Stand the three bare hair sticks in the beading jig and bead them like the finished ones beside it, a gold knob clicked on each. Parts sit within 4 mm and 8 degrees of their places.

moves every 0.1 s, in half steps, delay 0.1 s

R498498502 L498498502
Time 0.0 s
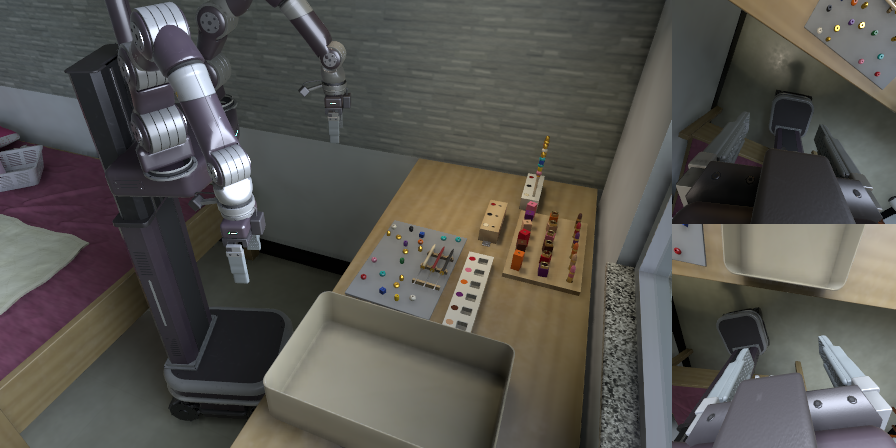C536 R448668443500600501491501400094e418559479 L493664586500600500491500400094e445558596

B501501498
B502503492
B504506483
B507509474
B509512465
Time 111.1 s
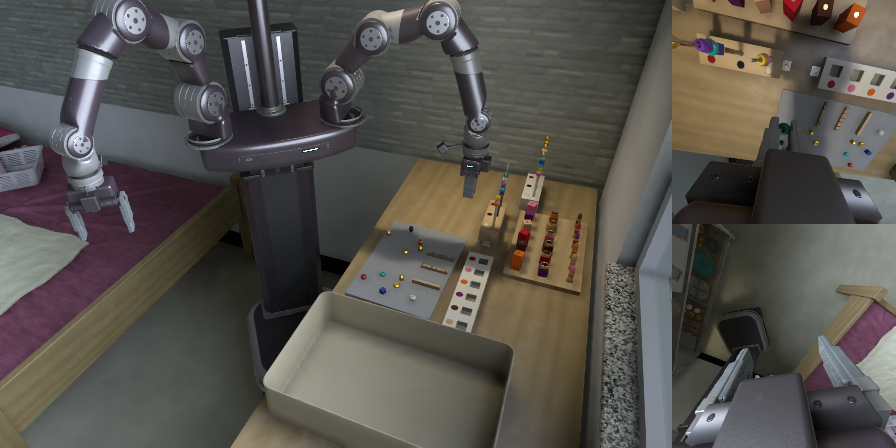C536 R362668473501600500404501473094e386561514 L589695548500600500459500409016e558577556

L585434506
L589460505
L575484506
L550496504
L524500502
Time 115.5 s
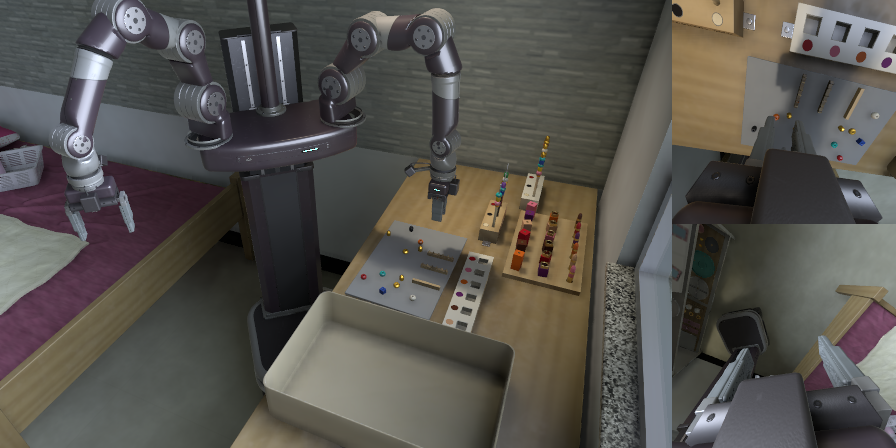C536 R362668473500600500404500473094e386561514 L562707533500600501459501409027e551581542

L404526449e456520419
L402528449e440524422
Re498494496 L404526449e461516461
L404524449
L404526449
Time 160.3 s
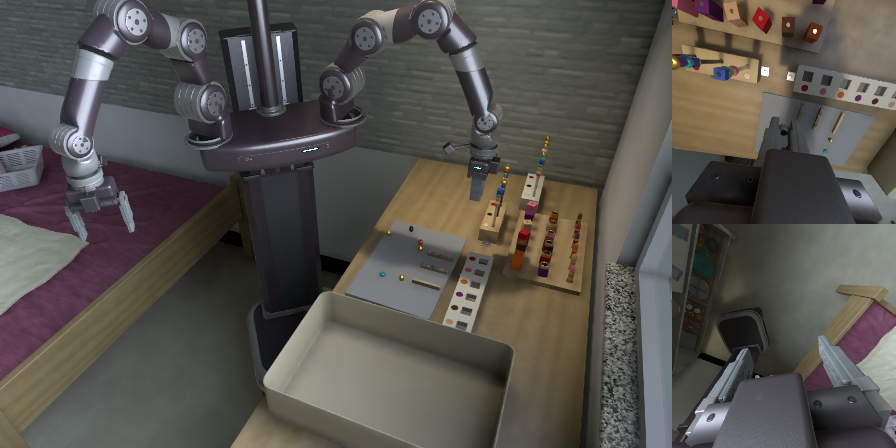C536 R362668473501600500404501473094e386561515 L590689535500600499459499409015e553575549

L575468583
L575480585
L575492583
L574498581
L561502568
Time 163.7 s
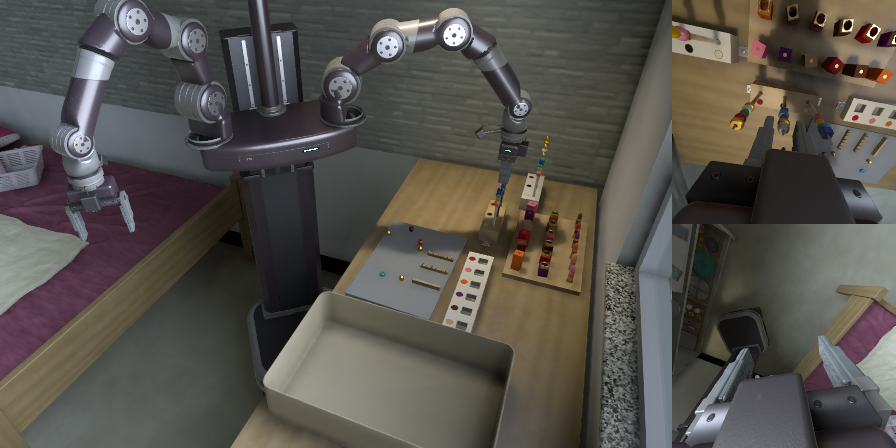C536 R362668473500600500404501473094e386561515 L616695564500600500459500409029e568588568

L441486521
L420494504
L408508477
L404520455
L407526443
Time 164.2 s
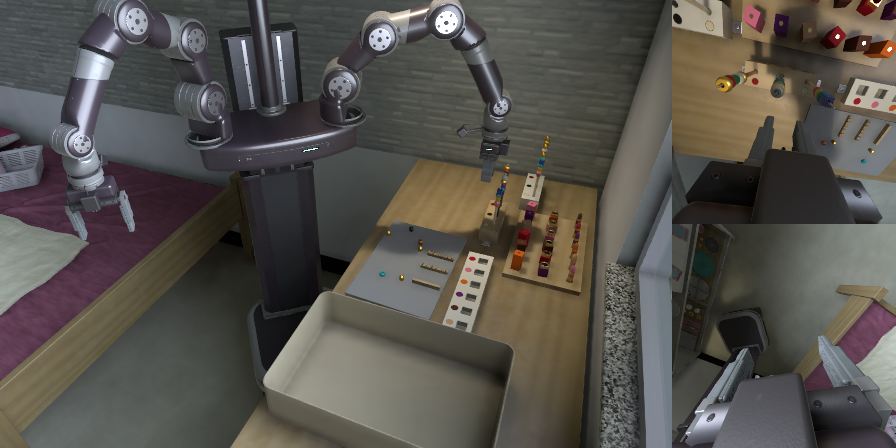C536 R362668473500600500404500473094e386561515 L601694564500600500459500409029e562580568

L409530437
L411530437
Re500502500 L409530437e485506441
L409530437
L411530439
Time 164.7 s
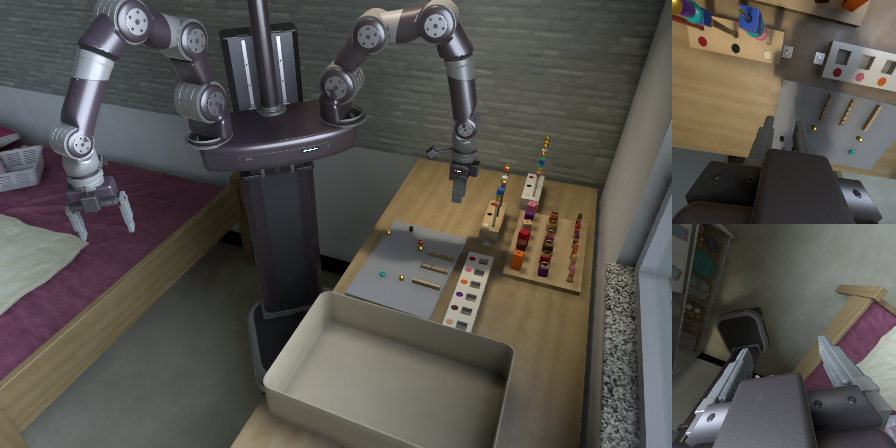C536 R362668473500600500404501473094e386562515 L578702548500600501459501409029e556579554

L409532437
L411530437
L411530439
L411532439
L411532437
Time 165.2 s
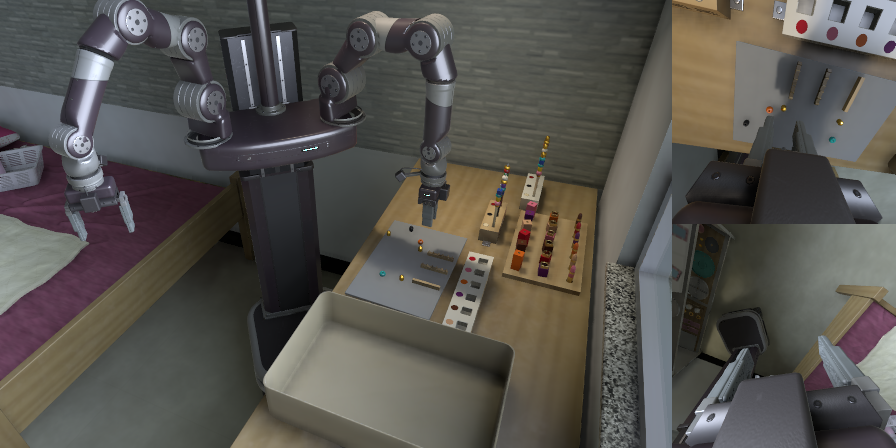C536 R362668473500600500404500473094e387562515 L555710531500600500459500409029e548584536

L413530434
L415532436
L419542442
L424552446
L441550456
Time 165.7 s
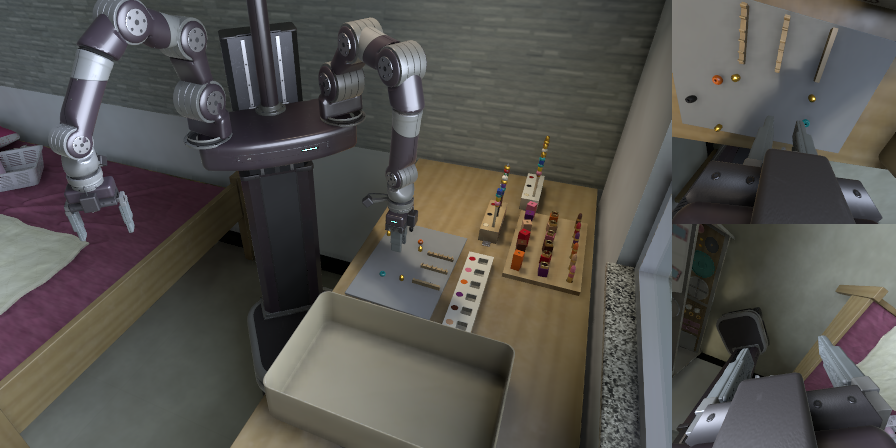C536 R362668472501600500404501473094e387561515 L533720515500600501459501409029e530593518

L458542469
L479522484
L494508494
hold
hold
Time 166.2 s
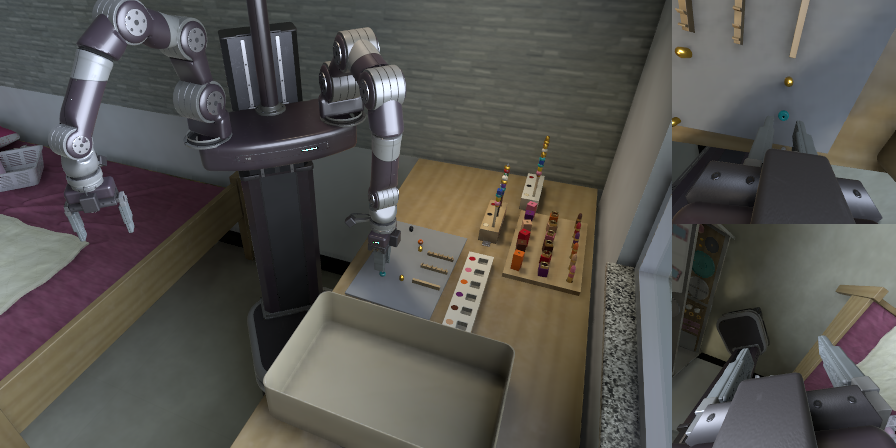C536 R362668472501600500404501473094e386561515 L523728508500600501459501409029e521602511

hold
hold
L502498502
hold
hold
hold
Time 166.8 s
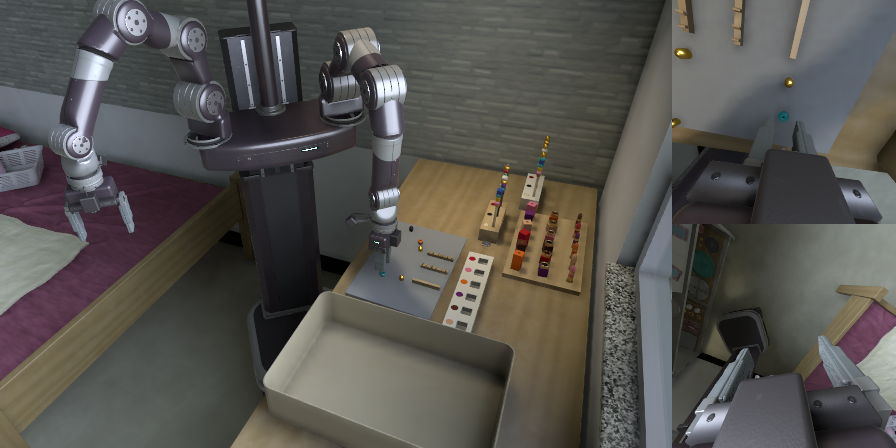C536 R362668472501600500404501473094e386561515 L523728508500600500459500409029e522602511

L502516502
L502534502
L502538502
L500534502
L500522502
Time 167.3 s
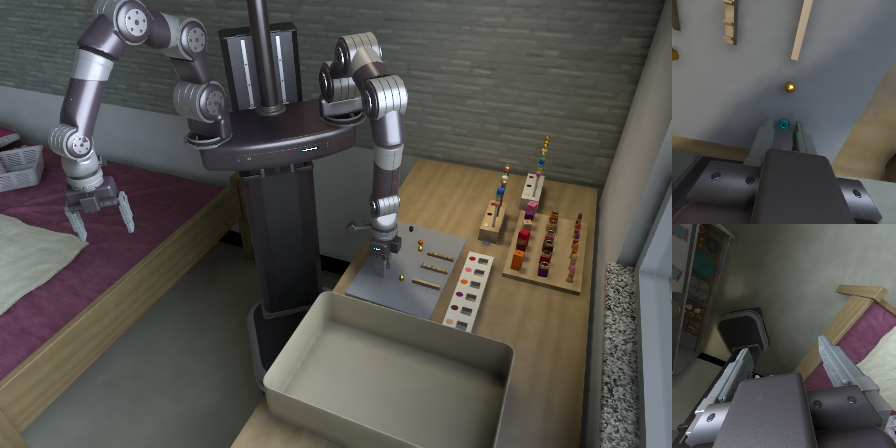C536 R362668472501600500404501473094e386561515 L524735507500600500459500409029e522607510

L500510502
L500502502
hold
L500500502500500500471
hold
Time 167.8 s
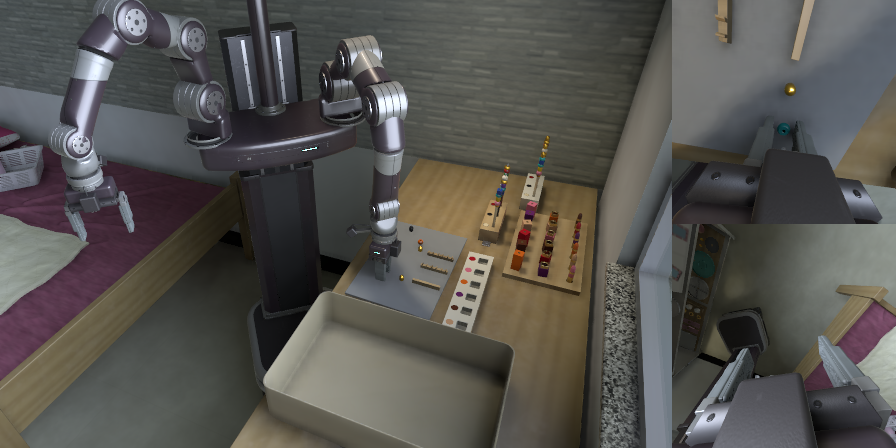C536 R362668472501600500404501473094e386561515 L523737508500600500459500409029e522610510

hold
hold
L500494502
L504468504
L511440507
L531424516
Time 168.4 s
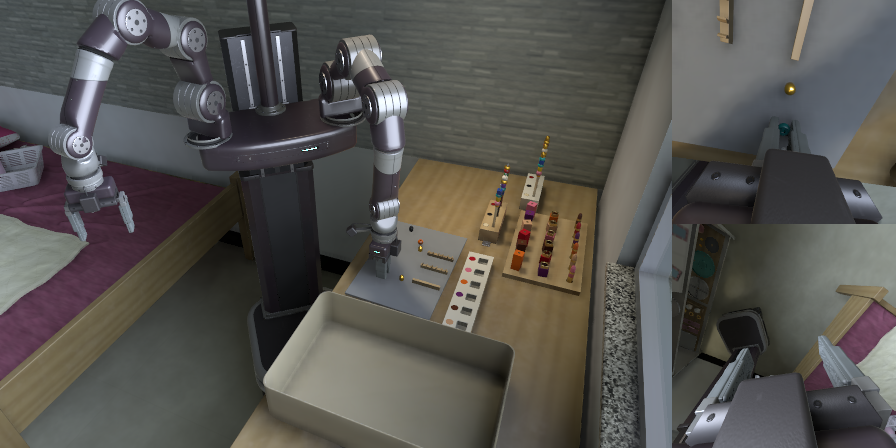C536 R362668472501600500404501473094e386561515 L524735508500600500459500409017e522608510

L552422526
L573432535
L583444540
L587448541
L589446539e547454569
